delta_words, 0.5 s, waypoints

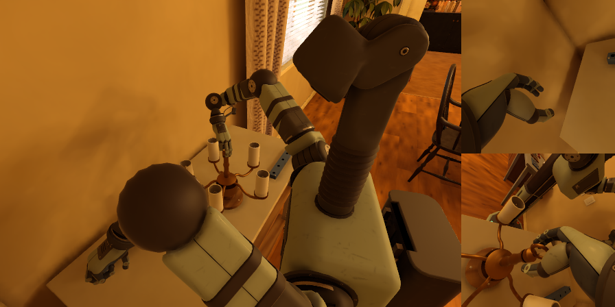R -33 583 800, -1 100 0, 31 0 -95, 44, tips 12 11 104, 20 67 105, 6 68 105, -9 34 55. L -286 551 287, 0 100 -1, 87 1 49, 38, tips 13 -14 104, 20 -64 105, 5 -65 105, -8 -34 55. Base. Camera 1642, -1 60 80, 100 2 0

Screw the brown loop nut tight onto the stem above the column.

R down 7 near 1 ccw 40t500500500i500500500m500500500r500500500 L left 1 down 1 near 1 close 1t500500500i500500500m500500500r500500500 B500500500
